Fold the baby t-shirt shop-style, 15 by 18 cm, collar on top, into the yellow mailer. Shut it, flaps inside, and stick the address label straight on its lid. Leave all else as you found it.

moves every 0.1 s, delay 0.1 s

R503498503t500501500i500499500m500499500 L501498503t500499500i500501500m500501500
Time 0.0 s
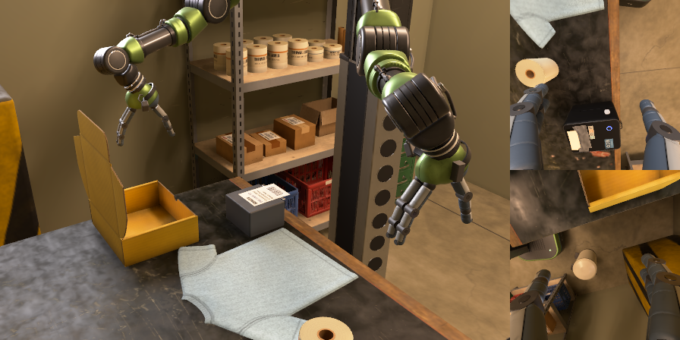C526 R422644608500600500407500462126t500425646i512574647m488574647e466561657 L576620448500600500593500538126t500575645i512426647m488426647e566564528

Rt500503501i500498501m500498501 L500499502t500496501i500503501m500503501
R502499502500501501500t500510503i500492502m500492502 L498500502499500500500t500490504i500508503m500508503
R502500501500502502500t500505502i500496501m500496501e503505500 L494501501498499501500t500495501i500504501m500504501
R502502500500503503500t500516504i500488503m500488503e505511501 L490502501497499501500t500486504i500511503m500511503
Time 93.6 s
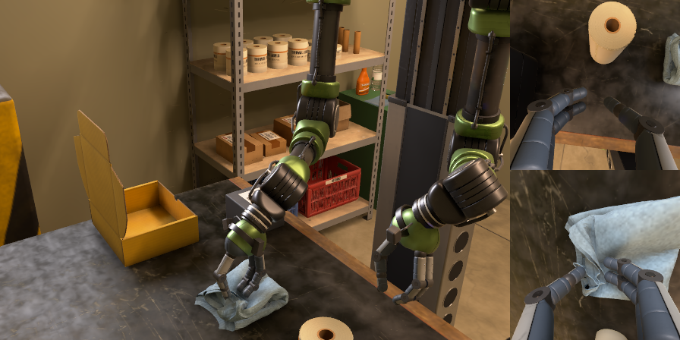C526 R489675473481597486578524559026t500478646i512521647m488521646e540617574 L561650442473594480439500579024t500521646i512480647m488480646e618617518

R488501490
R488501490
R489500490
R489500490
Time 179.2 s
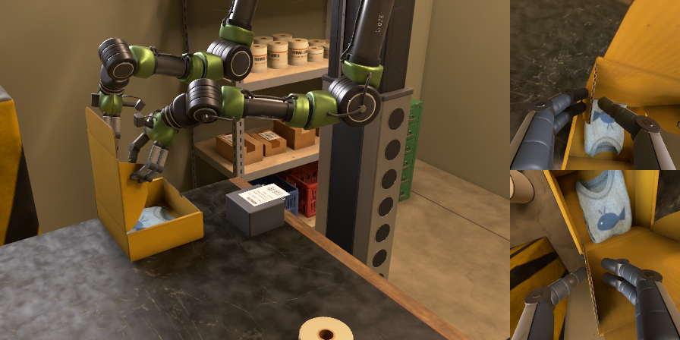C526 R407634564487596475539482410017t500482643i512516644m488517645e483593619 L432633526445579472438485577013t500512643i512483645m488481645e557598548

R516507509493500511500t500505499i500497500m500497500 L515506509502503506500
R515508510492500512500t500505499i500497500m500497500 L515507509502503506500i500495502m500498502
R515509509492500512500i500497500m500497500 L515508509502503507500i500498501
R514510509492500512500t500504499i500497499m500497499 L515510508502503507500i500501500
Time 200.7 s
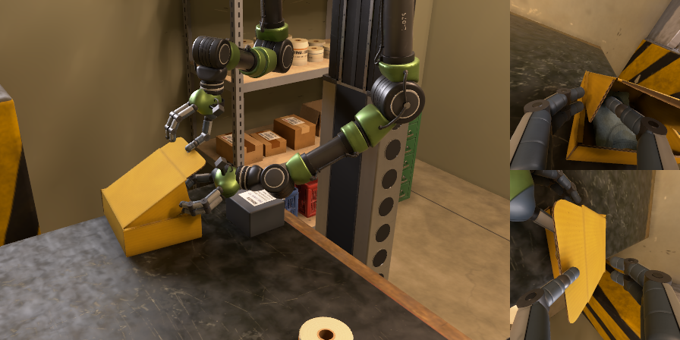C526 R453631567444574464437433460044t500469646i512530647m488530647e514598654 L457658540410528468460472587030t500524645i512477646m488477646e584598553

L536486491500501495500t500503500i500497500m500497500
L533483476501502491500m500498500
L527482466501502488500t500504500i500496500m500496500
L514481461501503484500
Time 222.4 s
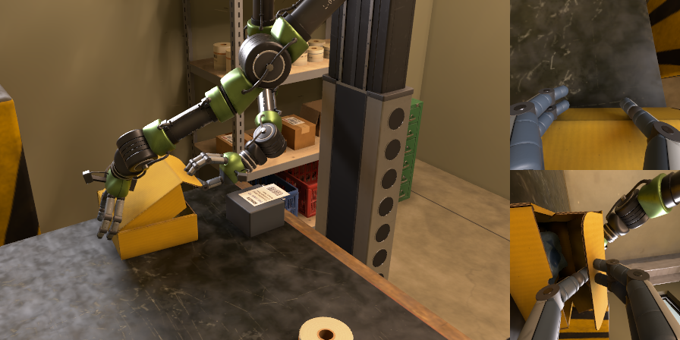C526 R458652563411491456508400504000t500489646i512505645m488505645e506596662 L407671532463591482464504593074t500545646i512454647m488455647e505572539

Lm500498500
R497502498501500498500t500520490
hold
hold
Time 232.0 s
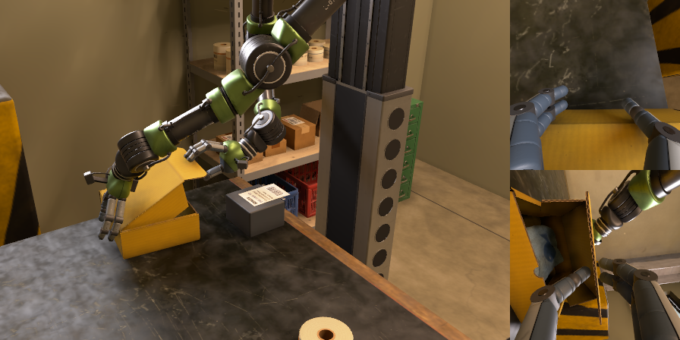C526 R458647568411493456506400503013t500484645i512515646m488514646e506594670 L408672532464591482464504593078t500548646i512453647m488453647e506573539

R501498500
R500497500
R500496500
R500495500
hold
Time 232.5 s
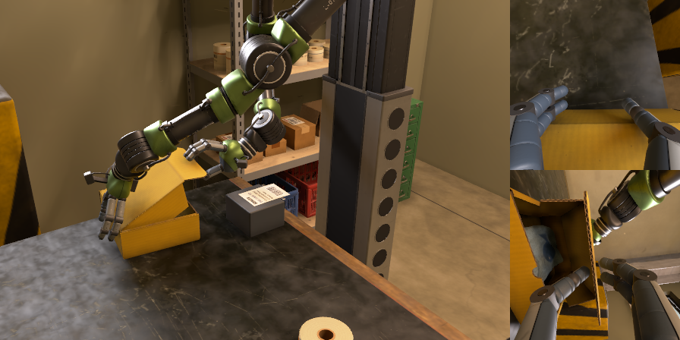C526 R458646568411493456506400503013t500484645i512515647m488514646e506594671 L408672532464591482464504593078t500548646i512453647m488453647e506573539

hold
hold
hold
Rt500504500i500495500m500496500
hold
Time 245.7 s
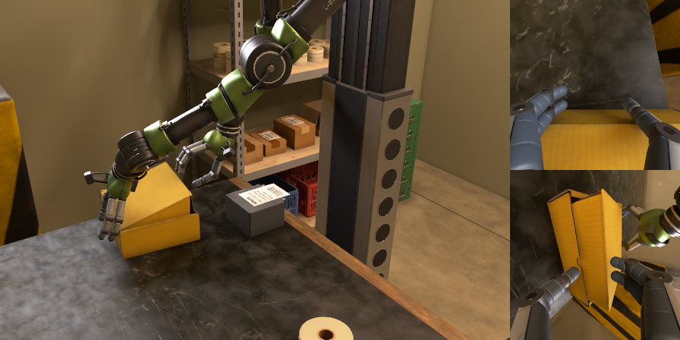C526 R456655567431564466442423472044t500469646i512530646m488530647e514596661 L408672532464591482464504593080t500549645i512452647m488452647e506573539

R488506494
R493508496501500499500
R497509498
R500509500
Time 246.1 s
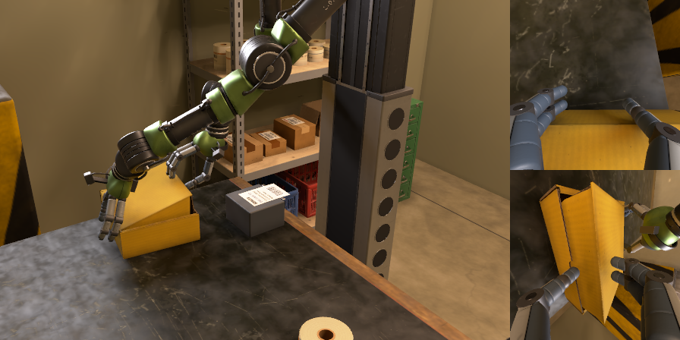C526 R451657564434568468439427471045t500469646i512531646m488530647e513598655 L408672532464591482464504593080t500549645i512452647m488452647e506573539

R502510501
R503510501
R504512501
R504513502
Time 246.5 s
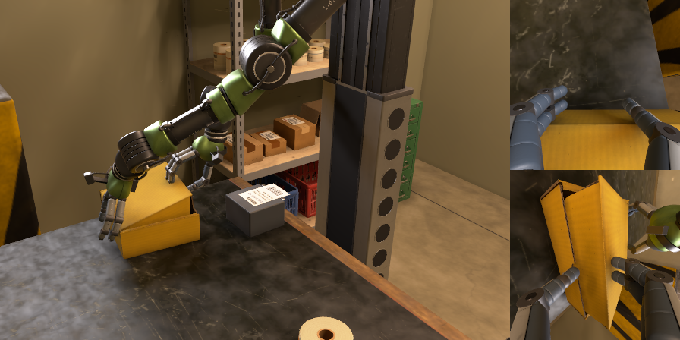C526 R451660564434568468439427470045t500468646i512531646m488531647e513598655 L408672532464591482464504593080t500549645i512452647m488452647e506573539

R504513502
R503513502
R503512501
R502511501
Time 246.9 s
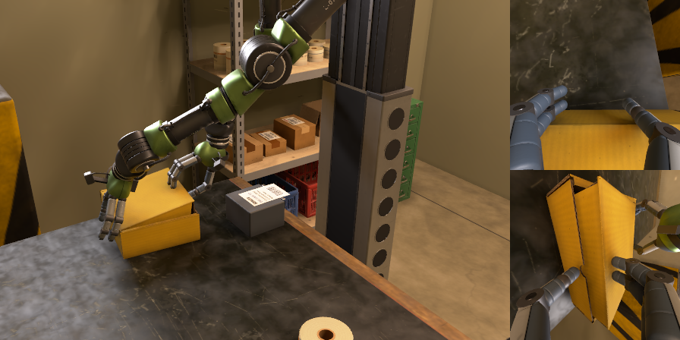C526 R452664565434568468439427470046t500468646i512531646m488532647e513598655 L408672532464591482464504593080t500549645i512452647m488452647e506573539

R502508500
R502506500m500499500
hold
Ri500499501m500498500
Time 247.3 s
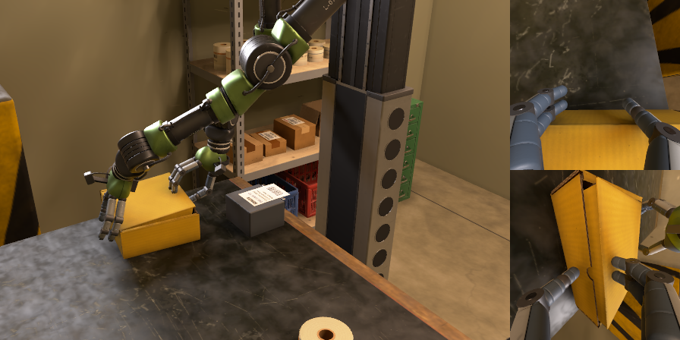C526 R452668565434568468439427470046t500468646i512531646m488532647e513598655 L408672532464591482464504593080t500549645i512452647m488452647e506573539

hold
Ri500498500m500498499
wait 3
R501502500
R501503500
R501505500
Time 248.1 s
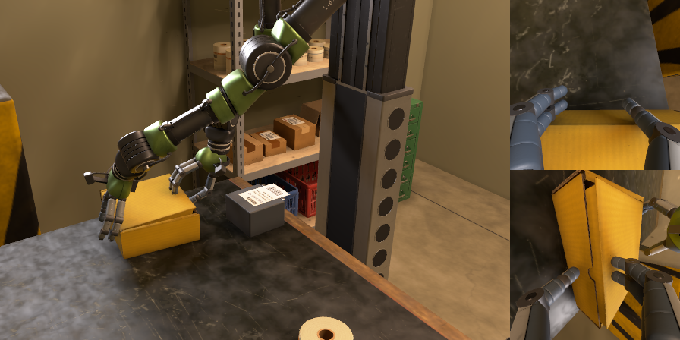C526 R452668565434568468439427470045t500468646i512531647m488531646e513598655 L408672532464591482464504593080t500549645i512452647m488452647e506573539

R501505500
R501506500m500499501
R501505501
hold
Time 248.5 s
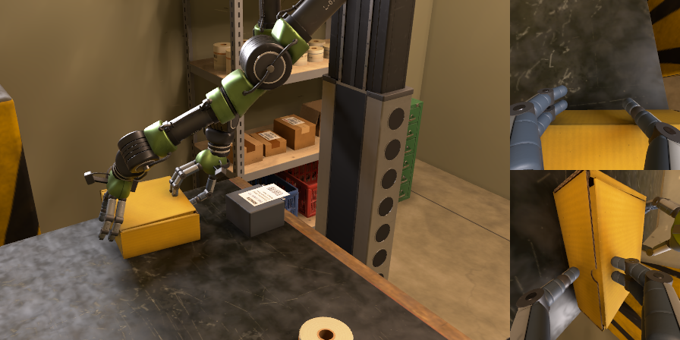C526 R452670565434568468439427470045t500468646i512531647m488531646e513598654 L408672532464591482464504593080t500549645i512452647m488452647e506573539

R501502500
R501501500
hold
hold
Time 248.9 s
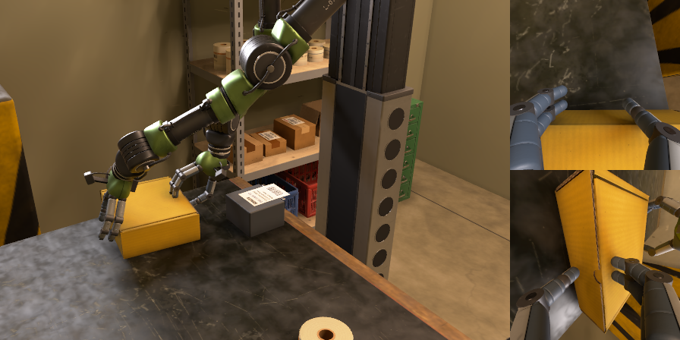C526 R452671565434568468439427470045t500468646i512531647m488531647e512598654 L408672532464591482464504593080t500549645i512452647m488452647e506573539

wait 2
Ri500498499m500499499 L501499500
R501501500 L500498499
L499498499
R501501500 L499496499
R501501500 L498490499t500494500i500505500m500505500
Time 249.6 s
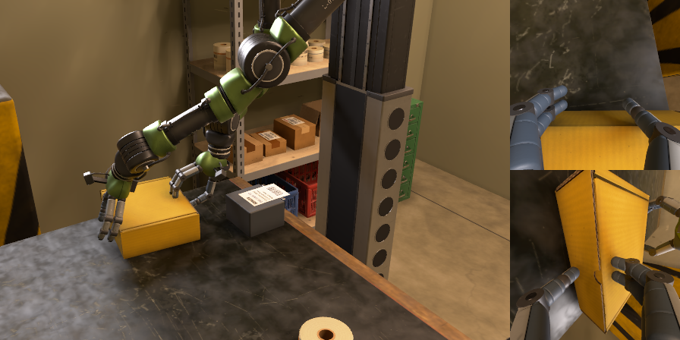C526 R452671565434568468439427470045t500468646i512531646m488531646e512598654 L408672532464591482465504593080t500549645i512452647m488452647e505572539

L499485499t500498500i500502500m500502500
L500487499t500491500i500507500m500507500
Rm500498500 Lt500501500i500499500m500499500
L501497500i500499500m500499500
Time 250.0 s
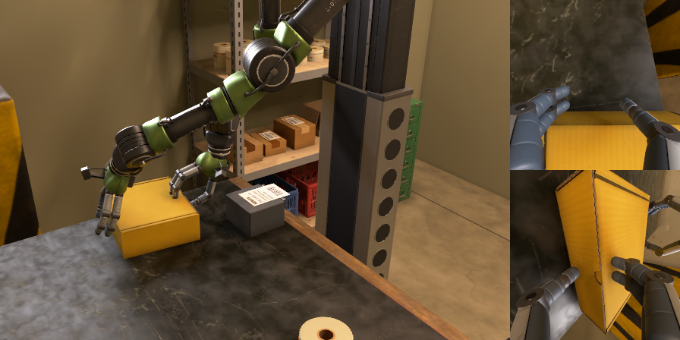C526 R452671565434568468439427470045t500468646i512531646m488531646e512598654 L407668532464591482465504593069t500543646i512457647m488457647e508574539

Ri500498501
hold
Rm500498501
Lt500498500i500502500m500502500
R501498500 L501491500t500496500i500503500m500503500
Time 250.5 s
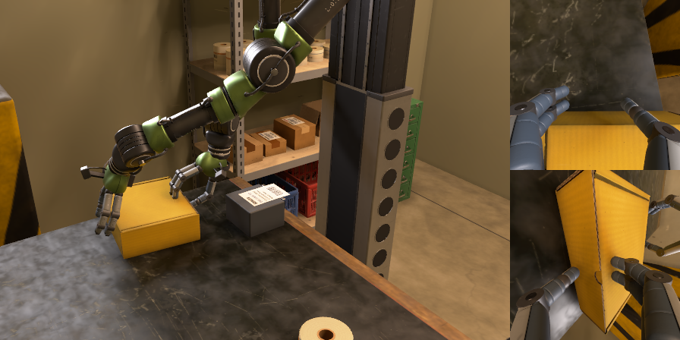C526 R452671565434568468439427470045t500468646i512531647m488531647e512598654 L407668532464591482465504593074t500546645i512455647m488455647e508575539

R502495501 L501481500t500499500i500501500m500501500
R503491501 L501472498501500499500t500498500i500502500m500502500
R504487502t500501499i500498499m500498499 L503468495502500496500t500490499i500508499m500507499
R506485502499500501500t500501500i500499500 L505469491504500493500t500495500i500505500m500505500
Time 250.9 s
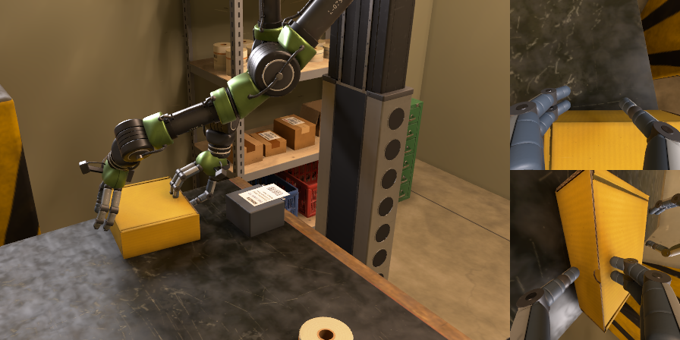C526 R453670565434568468439427470044t500468646i512529647m488530647e513598654 L406664532464592482465504593070t500544645i512457647m488457647e511578540

R508485502498499503500t500502500i500498500m500498500 L507472487505499491500t500494500i500505500m500505500
R511486501497498505500t500502500i500498500m500498500 L508475485506499490500t500499500i500501500m500501500
R514485500496497507500t500501500m500499500 L509478484506498489500t500495500i500503500m500503500
R517485501495496510500t500502500i500498500m500498500 L512480482506498489500t500499500i500501500m500501500
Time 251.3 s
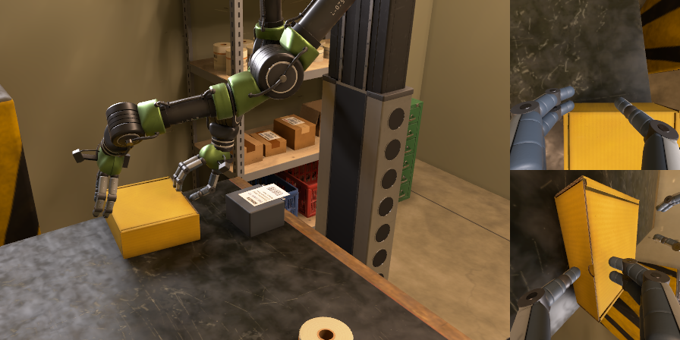C526 R455665566433566466441425471040t500470645i512528647m488527647e513597658 L408654528472595487464502593057t500537645i512463646m488463646e511577538

R519484501493496512500t500507499i500494499m500495499 L515482482506497489500t500498500i500502500m500502500
R520485501492495513500t500505500i500496500m500496500 L518483480506497489500t500492498i500507499m500507499
R521485500492495513500t500504499i500497499m500497499 L519484481506496489500t500495500i500505500m500505500
R520487500493495512500t500500501i500499500m500500501 L519486481505496489500t500496501i500504501m500504501
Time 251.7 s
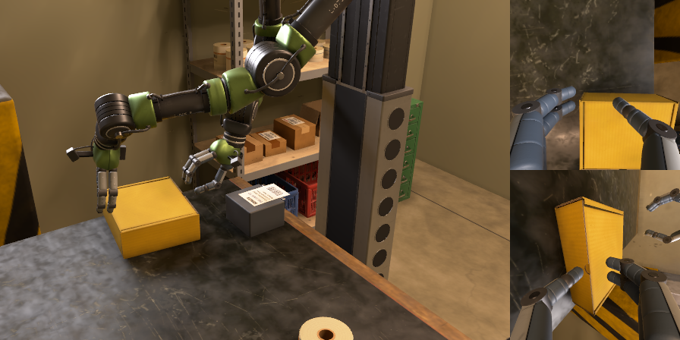C526 R460660566427555459452416474031t500475645i512523646m488524646e513595666 L413648522485599493462500592050t500533645i512466646m488465646e509575533

R518489500494495511500i500500501m500500501 L518489483505496490500t500498501i500504501m500504501
R514491500495496509500i500501500 L514491486504497492500t500497500i500504500m500505500
R510494501496497507500m500499500 L511493490503498494500t500497499i500502499m500503499
R507496500t500501500 L508496494t500491498i500507499m500507499
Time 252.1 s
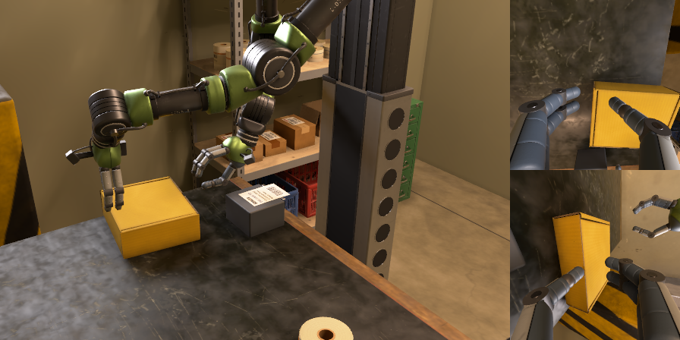C526 R466656565423542451465409478031t500475646i512523647m488524647e509594672 L419644516497600499457499591040t500528645i512471647m488471647e508573529

Lt500499500i500501500m500501500
R502499500499500501500 Lt500502501i500501501
hold
L501499501
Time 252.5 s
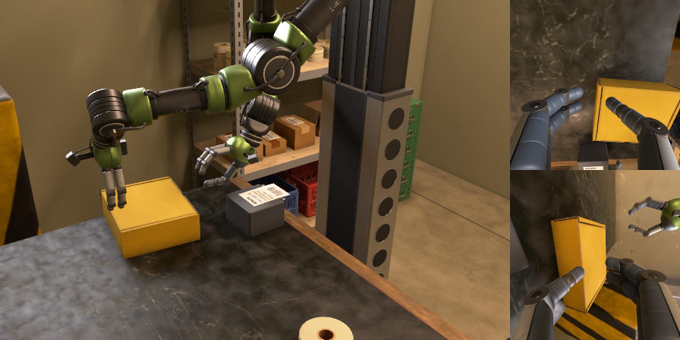C526 R467655565423538449468407480030t500476646i512523646m488523647e508593673 L420643515500600500457500590033t500525645i512474646m488474646e508572528

hold
B498500500
B488500500
B472500500
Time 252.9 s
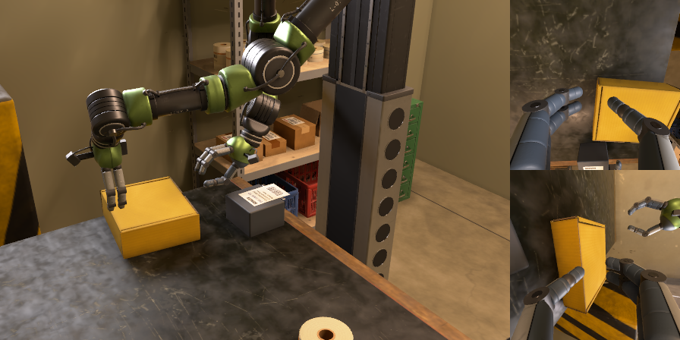C526 R468655565422537449468407480030t500476646i512523646m488523647e508593673 L421644515500600500457500590036t500527645i512474647m488474646e508572528

B457500500
B449500500
B451500500
B461500500
